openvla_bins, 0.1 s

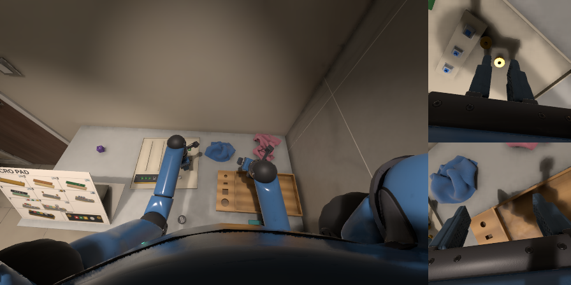R 163 103 739, 2 4 100, 92 39 -3, 94. L -157 125 870, 0 54 84, 45 75 -48, 26. Base. Camera 840, 0 -54 -84

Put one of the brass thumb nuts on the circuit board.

128 128 128 128 128 128 255 128 131 132 128 128 128 71 128 128 128
